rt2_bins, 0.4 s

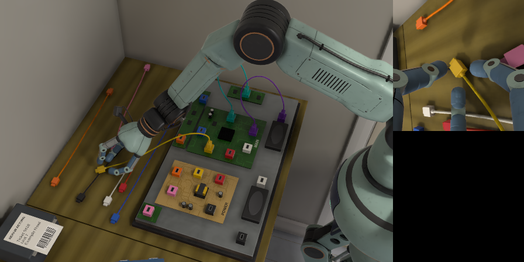R 687 122 850, 60 45 -66, -52 -41 -75, 30, tips 0 -23 147, 20 12 147, -20 11 146. Base. Camera 208 786 1907, 21 -61 -76, -95 -33 0

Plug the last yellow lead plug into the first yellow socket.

0 129 130 119 129 127 128 231 128 132 128 125 126 127 131 127 128 128 128 128
